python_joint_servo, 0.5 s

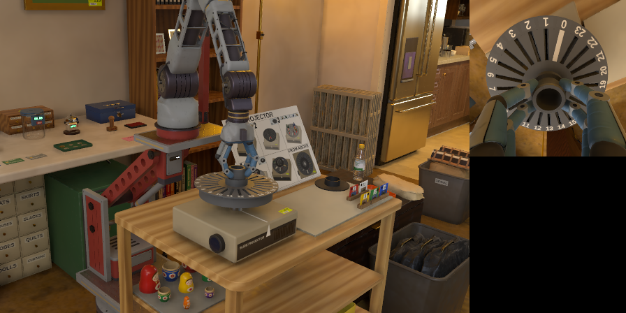R joints 20 30 112 -1 37 -84, 687 -179 1045, 2 -1 -100, 43 90 0, 31, tips 19 -22 146, 18 25 146, -18 25 146, -18 -23 145. Torso joints 539. Base. Camera 1654 -1188 1542, -66 68 -31, 71 70 3
arm.servo_j([0.351, 0.526, 1.949, -0.009, 0.648, -1.474])
arm.gripper.move(0.031)
arm.move_thumb(0.019, -0.022, 0.146)
arm.move_index(0.018, 0.025, 0.146)
arm.move_middle(-0.018, 0.025, 0.146)
arm.move_ring(-0.018, -0.023, 0.145)
torso.move(0.539)
base.move(0.000, 0.000, 0.000)

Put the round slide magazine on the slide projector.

arm.servo_j([0.344, 0.522, 1.952, -0.025, 0.644, -0.481])
arm.gripper.move(0.016)
arm.move_thumb(0.018, -0.003, 0.139)
arm.move_index(0.018, -0.004, 0.135)
arm.move_middle(-0.018, -0.003, 0.136)
arm.move_ring(-0.018, 0.004, 0.134)
